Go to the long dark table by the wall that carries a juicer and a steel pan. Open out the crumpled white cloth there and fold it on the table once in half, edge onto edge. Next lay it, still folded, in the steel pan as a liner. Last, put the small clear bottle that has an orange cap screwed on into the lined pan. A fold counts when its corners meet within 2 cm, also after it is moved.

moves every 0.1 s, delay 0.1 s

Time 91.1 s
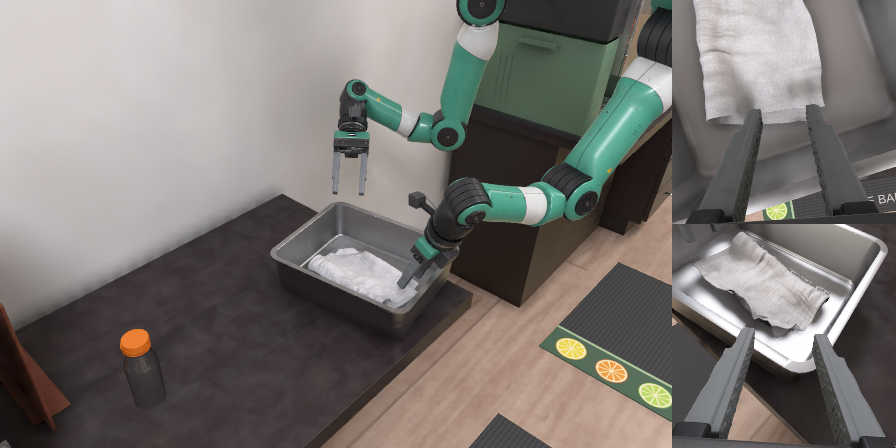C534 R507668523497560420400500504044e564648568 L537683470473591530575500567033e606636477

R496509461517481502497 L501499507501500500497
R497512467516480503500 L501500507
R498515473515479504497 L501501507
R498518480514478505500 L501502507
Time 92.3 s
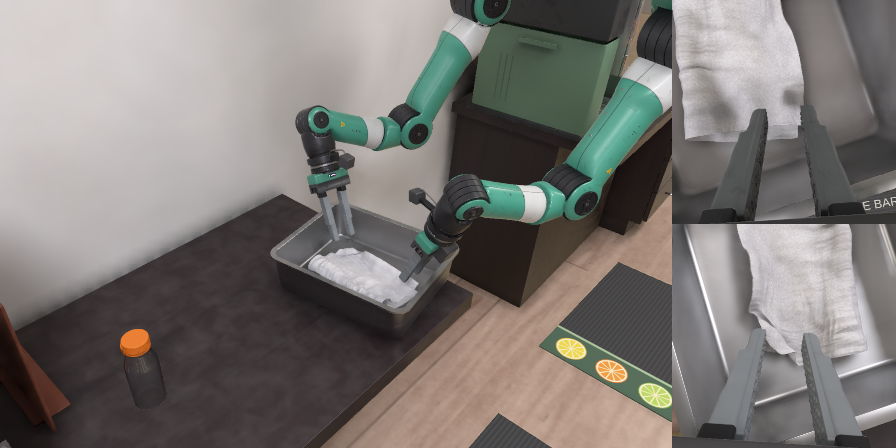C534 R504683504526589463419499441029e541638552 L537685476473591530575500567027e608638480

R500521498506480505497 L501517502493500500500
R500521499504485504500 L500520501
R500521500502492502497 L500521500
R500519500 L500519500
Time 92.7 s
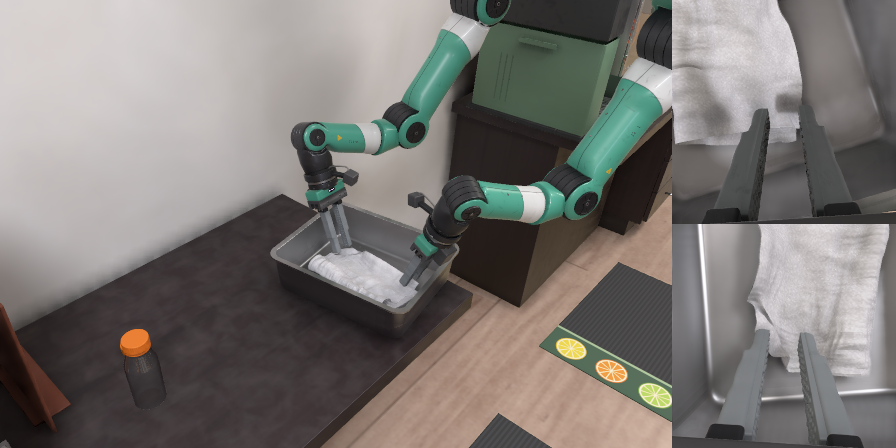C534 R504691503528593476435500424020e538635547 L538690477473593525575504567024e610639482

R500516500 L500516500499500501497
R500510502 L499510499
R502505503500500500508 L497506498499500500497
R503505504 L497503497
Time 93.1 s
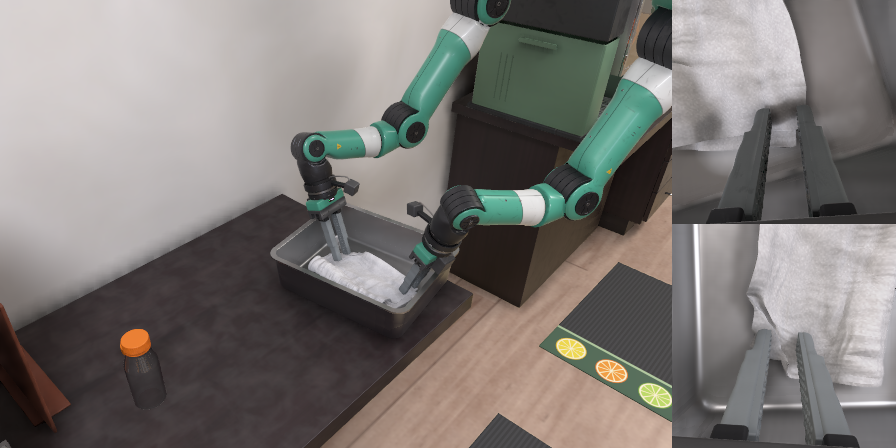C534 R504694503528593477437500423020e538635547 L537694477472593524575505566018e610639483

R504504505500500501514 L497503496500500500497
R505504506 L497503497500500500500
R506504506 L498503497500500500497
hold
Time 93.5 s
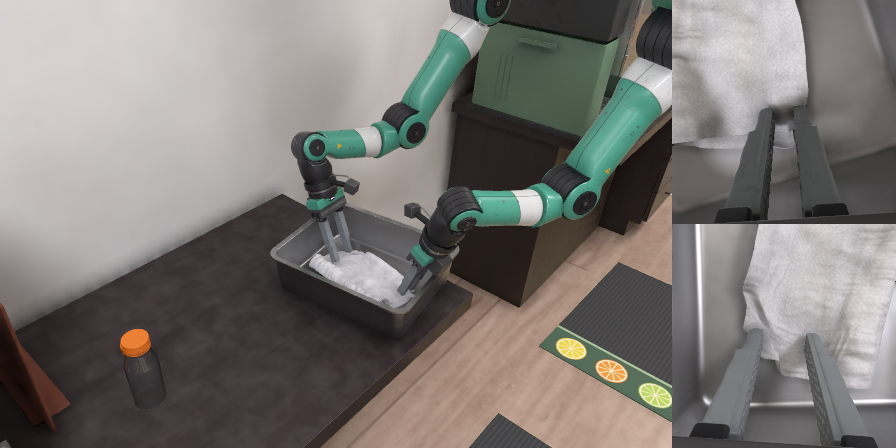C534 R504694504527593477437499423034e539636548 L536695476472593524575505566013e609638482

L500503498500500500497
hold
L502502500500500500497
R503499502 L502499500
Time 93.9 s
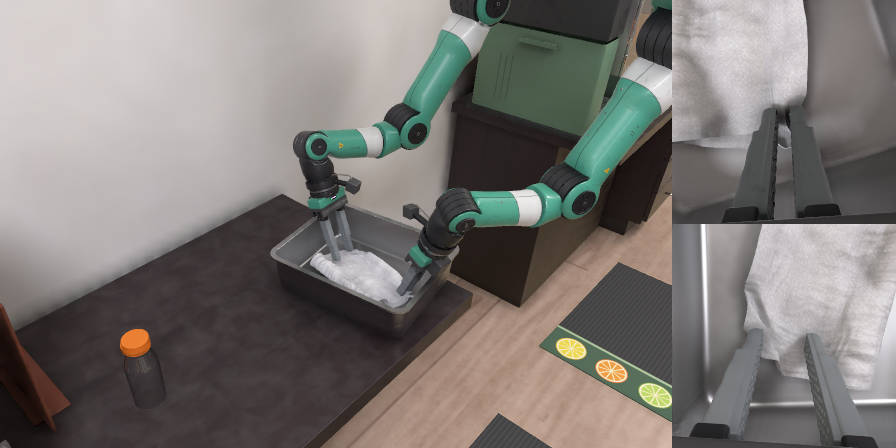C534 R505694504527593477437499423034e540637548 L535694475472593524575505566005e608638481

R503493502 L502496500499500499505
R503490501 L502495500
R501488500 L500494500500500500515
R500489500
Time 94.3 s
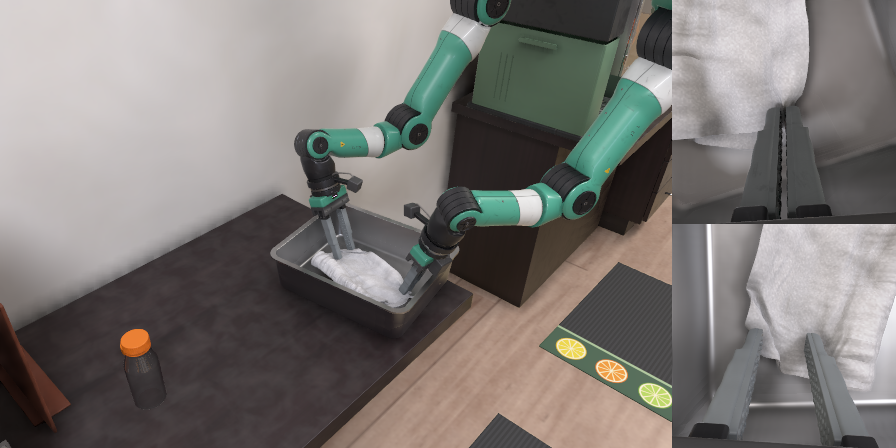C534 R506693505527593477437499423034e540637548 L536694475473593524575505566003e608638482

R500490500500501499500 L500496500501500500504
R501491500500504499500 L501495500
R501491500499508498506 L500492500503500500505
R503491500498515497500 L500487500505500500500
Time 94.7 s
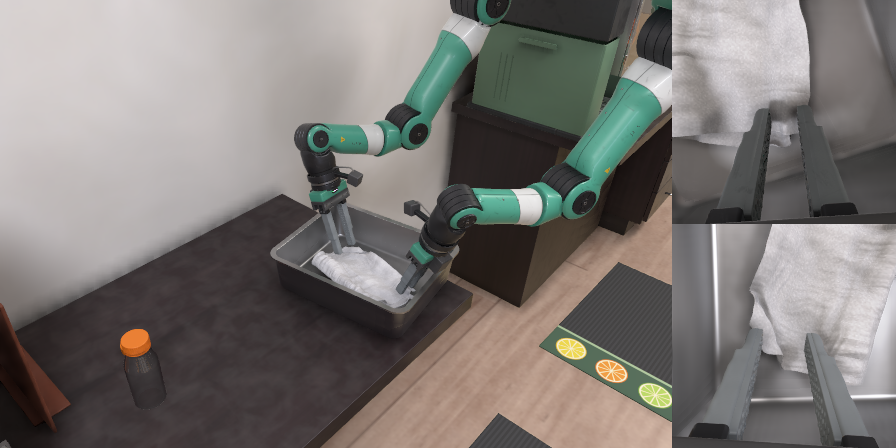C534 R506689505527593476435500424034e540637548 L536692475472593524575505566026e608638481

R505490500496520496512 L501483500507500500509
R506489502495524496500 L503479500
R506489504495524496504 L505478501503500499505
R505491506495522497500 L506481501
